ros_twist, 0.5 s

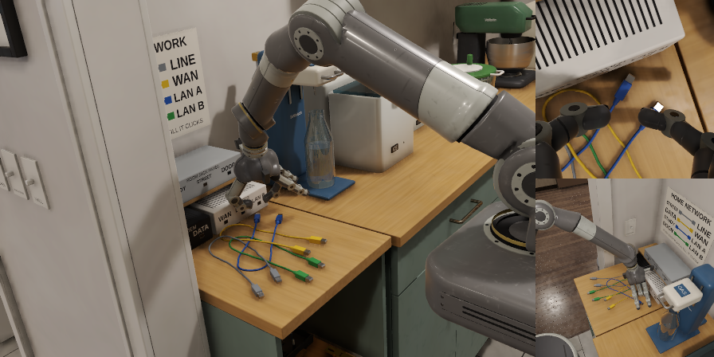R 771 -65 62, 28 -18 -94, -35 -94 7, 29, tips 0 -28 158, 30 123 158, 0 25 160, -30 123 158. Base. Camera -203 773 662, 68 -62 -38, -70 -71 -10

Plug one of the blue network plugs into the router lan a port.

twist: {linear: {x: 0.034, y: -0.015, z: -0.079}, angular: {x: -0.02, y: -0.05, z: -0.01}}
gripper: {position: 0.029}
thumb: {thumb_x: 0.000, thumb_y: 0.000, thumb_z: 0.000}
index: {index_x: 0.000, index_y: 0.000, index_z: 0.000}
middle: {middle_x: 0.000, middle_y: 0.000, middle_z: 0.000}
ring: {ring_x: 0.000, ring_y: 0.000, ring_z: 0.000}
cmd_vel: {linear: {x: 0.000, y: 0.000}, angular: {z: 0.000}}
